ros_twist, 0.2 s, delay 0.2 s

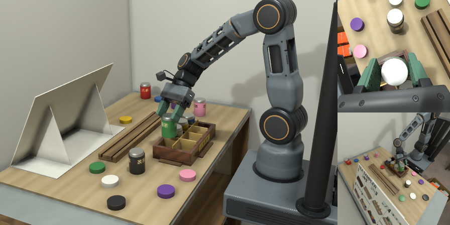R 423 41 961, 17 63 -76, 97 -26 0, 51. Base. Camera -63 1099 1444, 39 -84 -38, -91 -41 0

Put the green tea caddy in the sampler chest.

twist: {linear: {x: 0.003, y: -0.001, z: -0.013}, angular: {x: 0.00, y: 0.00, z: 0.00}}
gripper: {position: 0.041}
cmd_vel: {linear: {x: 0.000, y: 0.000}, angular: {z: 0.00}}
